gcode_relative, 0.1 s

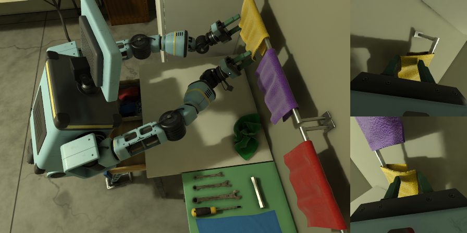R 829 -95 426, 78 -14 61, 60 -11 -79, 46. L 877 102 437, 77 -18 62, -60 14 79, 50. Base. Camera 306 -620 1212, 14 42 -90, 94 -34 -1

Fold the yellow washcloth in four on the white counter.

T1 G91 G1 X0.6 Y-0.2 Z-1.2 A0.0 B0.0 C0.0 S35.7
T2 G91 G1 X1.0 Y-0.5 Z-2.1 A0.0 B0.0 C0.0 S30.4
